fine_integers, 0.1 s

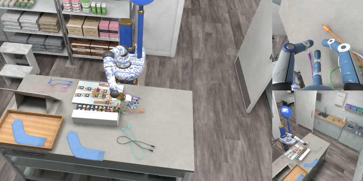R 564 183 81, -20 68 -70, 20 -67 -71, 24, tips 0 -20 147, 18 10 147, -17 10 147. Base. Camera 1857 306 1796, -64 -6 -76, -11 99 1
56415,18336,8084,-23309,-3367,1432,2449,0,-2023,14671,1776,1028,14709,-1747,969,14690,0,0,0

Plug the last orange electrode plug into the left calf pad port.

56228,18849,7162,-23253,-3223,1483,2444,0,-2075,14735,1773,1099,14706,-1742,961,14694,14,2,0
